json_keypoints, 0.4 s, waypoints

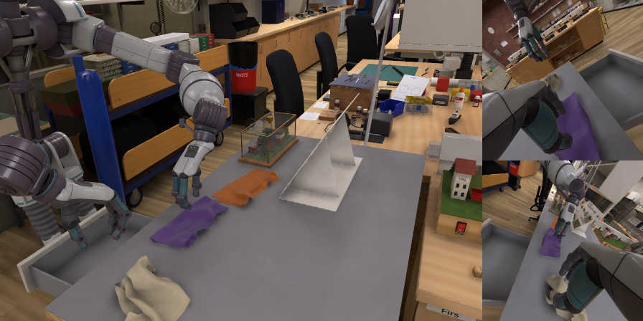R 691 -388 1012, 0 0 -100, 36 93 0, 42, tips 22 27 153, 30 89 155, 6 90 154. L 713 -68 935, 0 0 -100, -4 100 0, 45, tips 21 -26 153, 30 -90 155, 6 -92 154. Base. Camera 1278 -838 1506, -41 80 -44, 90 44 -3
{"right": {"points": [691.0, -388.2, 1131.8, 679.4, -416.9, 1011.8, 701.9, -359.1, 1011.8], "thumb": [21.6, 26.8, 153.3], "index": [29.6, 88.7, 154.6], "middle": [5.8, 89.7, 154.4]}, "left": {"points": [712.9, -67.5, 1054.9, 711.2, -35.1, 934.9, 713.9, -100.1, 934.9], "thumb": [21.4, -25.8, 153.2], "index": [29.6, -90.2, 154.6], "middle": [5.9, -92.3, 154.2]}, "base": [0.0, 0.0, 0.000]}

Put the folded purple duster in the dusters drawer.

{"right": {"points": [690.8, -388.2, 1131.8, 679.3, -416.7, 1011.8, 701.7, -359.2, 1011.9], "thumb": [21.4, 27.1, 153.3], "middle": [5.8, 89.1, 153.7]}, "left": {"points": [712.9, -71.5, 1054.9, 713.2, -39.4, 934.9, 712.0, -103.8, 934.9], "thumb": [21.5, -25.4, 153.2], "index": [29.6, -90.3, 154.6], "middle": [5.9, -90.5, 154.2]}, "base": [0.1, 0.0, 0.000]}
